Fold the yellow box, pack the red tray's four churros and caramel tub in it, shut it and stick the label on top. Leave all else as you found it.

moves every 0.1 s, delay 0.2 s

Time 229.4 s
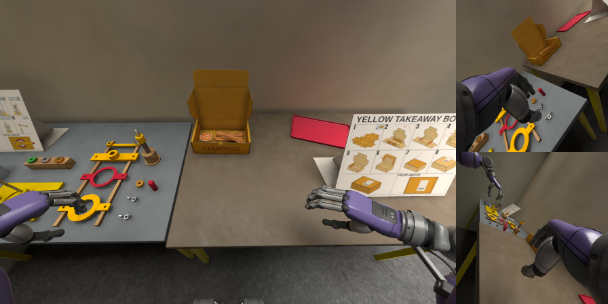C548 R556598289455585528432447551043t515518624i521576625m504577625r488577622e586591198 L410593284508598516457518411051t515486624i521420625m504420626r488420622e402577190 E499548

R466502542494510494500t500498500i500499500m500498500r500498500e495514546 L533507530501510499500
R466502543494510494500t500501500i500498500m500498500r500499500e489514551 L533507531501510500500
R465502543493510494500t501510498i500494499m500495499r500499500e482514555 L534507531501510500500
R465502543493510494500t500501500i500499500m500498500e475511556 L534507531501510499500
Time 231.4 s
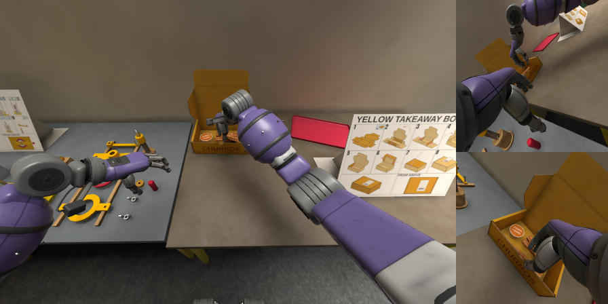C548 R496605367500600500469500595027t515526624i521567625m504568625r488569621e549577287 L444600313514598514431520431085t515503624i521403625m504403626r488403622e392579225 E499548

R500523500
R501522500
R500522500
R500522499
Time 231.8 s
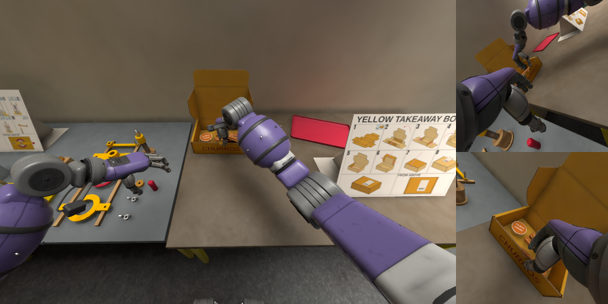C548 R496612367500600500469500595027t515526624i521567625m504568625r488569621e549579285 L444600313514598514431520431085t515503624i521403625m504403626r488403622e392579225 E499548

R499513494
R500505488
R501500484
R502500481
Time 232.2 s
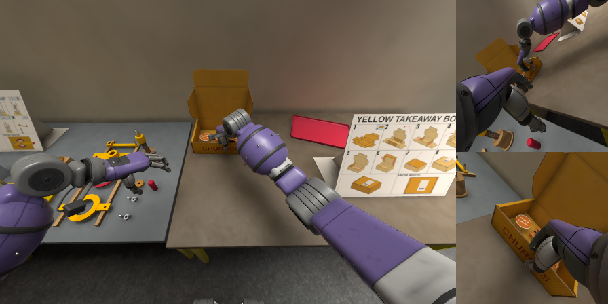C548 R496620365500600500469500595027t515526624i521567625m504568625r488569621e549583282 L444600313514598514431520431085t515503624i521403625m504403626r488403622e392579225 E499548

R502500473
R503500466499499500500e521511485
R504500464i501498499e526507488
R505500463e521510484
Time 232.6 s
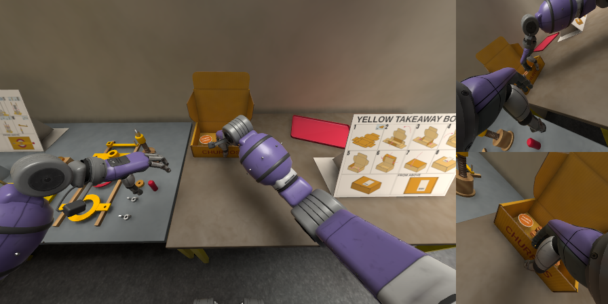C548 R497619355500600500469500595027t515526624i521569626m504568625r488569621e555588276 L444600313514598514431520431085t515503624i521403625m504403626r488403622e392579225 E499548

R504500462499499500500e513515478
R504500463i500498500e510514477
R505500464500499500500
R505500464
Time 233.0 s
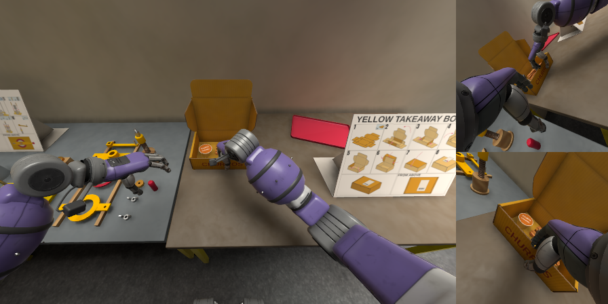C548 R499619338500600500467500595027t515526624i522568625m504568625r488569621e562593267 L444600313515598514431520431085t515503624i521403625m504403626r488403622e392579225 E499548

R504501463
R504500463499499500500
R504500465
R503500468
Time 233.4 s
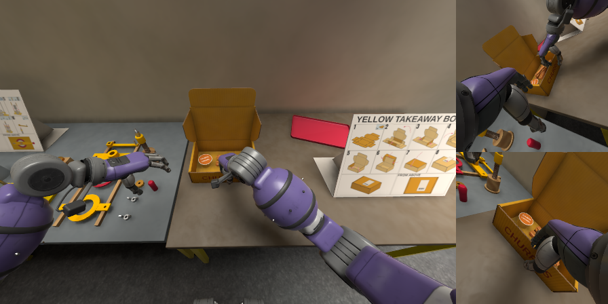C548 R500619323500600500467500594027t515526624i521568625m504568625r488569621e568597257 L444600313514598514431520431085t515503624i521403625m504403626r488403622e392579225 E499548

R502501474
R500501480i499499500
R500500489
R500500496
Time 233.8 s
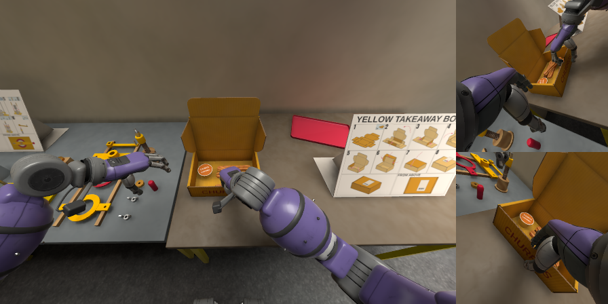C548 R501619310499600500466500594027t515526624i521568625m504568625r488569621e570599250 L444600313514598514431520431085t515503624i521403625m504403626r488403622e392579225 E499548

hold
Ri501500500
hold
hold
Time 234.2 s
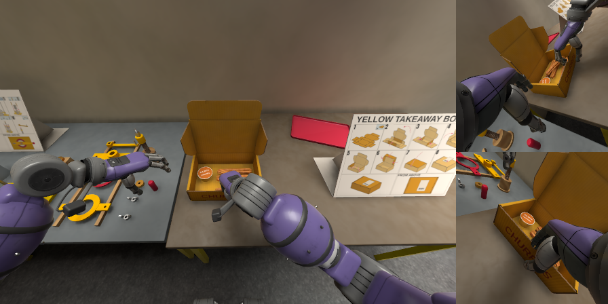C548 R501619308500600500466500594027t515526624i520567626m504568625r488569621e570599250 L444600313514598514431520431085t515503624i521403625m504403626r488403622e392579225 E499548

R500500501
hold
hold
hold
